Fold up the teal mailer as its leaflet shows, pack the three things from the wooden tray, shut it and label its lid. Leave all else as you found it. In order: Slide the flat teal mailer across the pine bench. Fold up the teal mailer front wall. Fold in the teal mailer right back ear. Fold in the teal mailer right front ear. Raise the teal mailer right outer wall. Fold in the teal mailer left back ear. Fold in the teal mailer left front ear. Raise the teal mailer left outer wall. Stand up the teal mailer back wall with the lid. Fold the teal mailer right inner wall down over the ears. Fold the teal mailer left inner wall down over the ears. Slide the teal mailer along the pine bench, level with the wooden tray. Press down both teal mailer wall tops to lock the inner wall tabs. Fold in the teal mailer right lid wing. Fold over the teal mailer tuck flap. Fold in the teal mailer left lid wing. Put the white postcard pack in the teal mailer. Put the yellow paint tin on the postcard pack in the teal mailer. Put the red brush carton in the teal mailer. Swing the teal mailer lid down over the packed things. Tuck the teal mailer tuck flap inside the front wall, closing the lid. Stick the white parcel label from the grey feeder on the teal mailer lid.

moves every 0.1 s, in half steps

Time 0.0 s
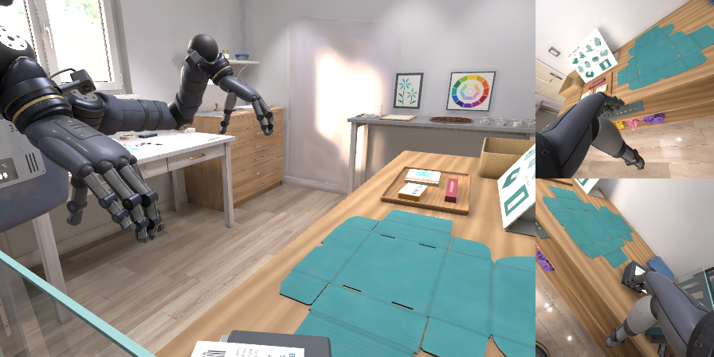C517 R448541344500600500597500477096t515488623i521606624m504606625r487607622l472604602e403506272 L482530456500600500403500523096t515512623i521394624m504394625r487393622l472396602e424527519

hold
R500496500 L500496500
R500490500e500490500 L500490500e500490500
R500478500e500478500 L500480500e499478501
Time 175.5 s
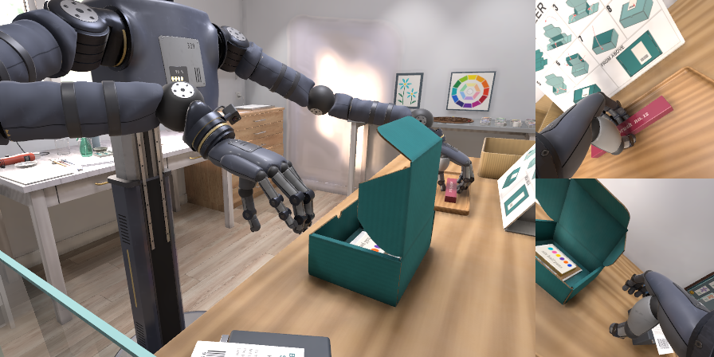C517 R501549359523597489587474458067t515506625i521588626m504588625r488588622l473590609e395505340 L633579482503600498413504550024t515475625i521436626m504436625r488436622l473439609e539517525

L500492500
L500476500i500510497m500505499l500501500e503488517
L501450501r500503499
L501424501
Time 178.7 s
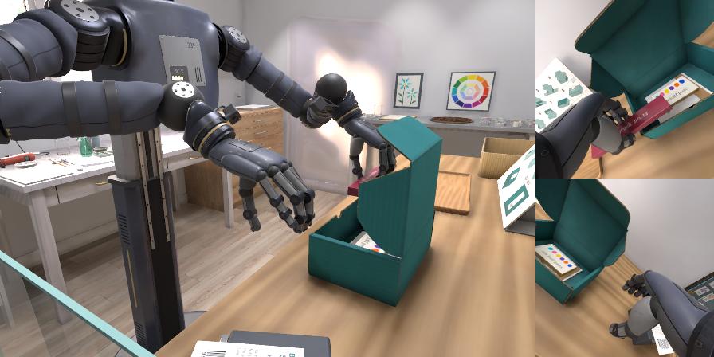C517 R501549359523597489587474458067t515506625i521588626m504588625r488588622l473590609e395504340 L553554423503600498419503559023t515474625i521437625m504436625r487437622l473440609e533528517

L455500421
L459500422e492506421
L477506421499500499500e492500424
L494512418e489496426
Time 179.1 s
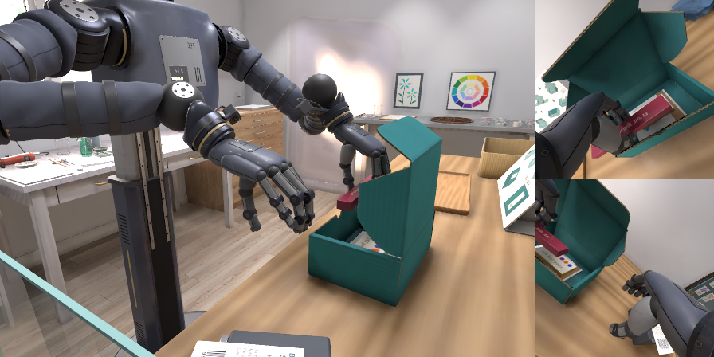C517 R501549359523597489587474458067t515506625i521588626m504588625r488588622l473590609e395505340 L545554406503600498419504559023t515474625i521437625m504436625r487437622l473440609e531530499

L510518417e487492428
L521524422
L516542453
L507558484
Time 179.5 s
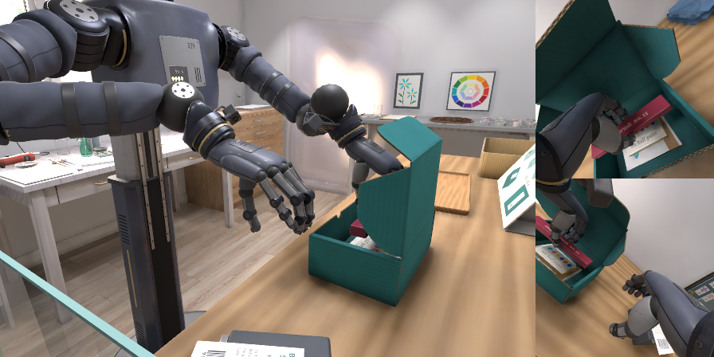C517 R501549358523597489587474458067t515506625i521588626m504588625r488588622l473590609e395505340 L547560390503600499419504559023t515474625i521437625m504436625r487437622l473440609e528529486

L501560501
L500548503
L500536500
L500526500
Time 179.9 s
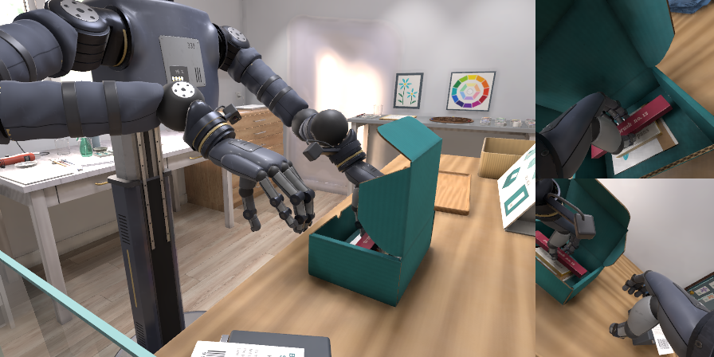C517 R501549359523597489587474458067t515506625i521588626m504588625r488588622l473590609e395505340 L548571390504600498419504559023t515474625i521437625m504436625r487437622l473440609e525532487

hold
hold
hold
Rt500503500i500497500m500496500r500496500l499497500 Lt500487497i500507498m501504498
Rt500511500i500489500m500489500r500489500l499490500 Lt500496499i500502499m500501499r500501500
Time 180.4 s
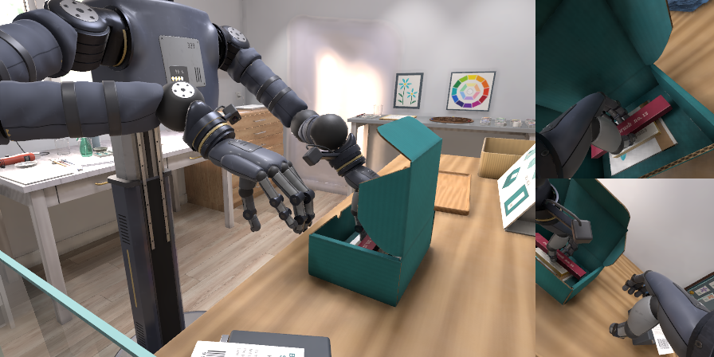C517 R501549359523597489587474458066t515506625i521587626m504587625r488588622l473588609e395505340 L548572390503600498419504559023t515474625i521436625m504436625r487437622l473440609e525533487

Rt500510500i500496500m500498500r500495500l499496500 L501496501t500501500i500499500m500499500r500499500l500499500
Rt500501500m500498500r500498500l500503499 L500488503t500502500i500498500m500498500r500498500l500497500
Rt500503500i500497500m500497500r500497500l500499499 L497460503t500503500i500497500m500497500r500496500l500496500
Rt501512498i500491499m500495499 L493434507t500504500i500496500m500496500r500495500l500495500e520480503
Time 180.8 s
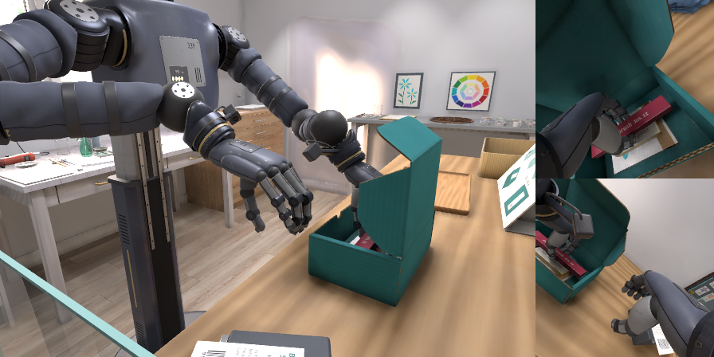C517 R501549358523597489587474458054t515513625i521582626m504581625r488581622l473585610e395505340 L547569391504600498419504559028t515477625i521434626m504434625r487435622l473438609e526532487

Rt500502500i500498500m500497500r500497500l500499499 L484428527t500510500i500489500m500488500r500489500l499483500e524482518
Rt500508499i500495499m500496500r500499500l500499500 L476436552t500507500r500489500
Rt499496500i500501500m500499500 L470450578t500504500l500488499
R503494500499498499500 L473462589500502500500m500498500
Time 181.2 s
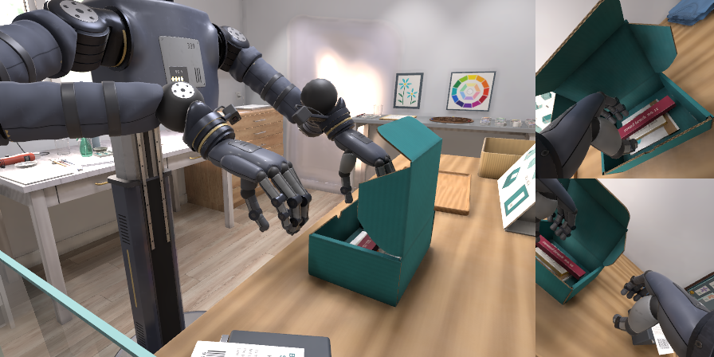C517 R501549358523597489587474458040t515521624i521575625m504576625r488578622l473581609e395505340 L543555401504600498419505559046t515485625i521424626m504423625r487423622l472421609e530530495

R517476497497488497500m500501500 L504460575494514497500t500499500
R531456492497478497500i500501500 L541452552492526494500
R540446489499474496500 L559448540490530490500
R541444490497474494500 L562446537489530489500
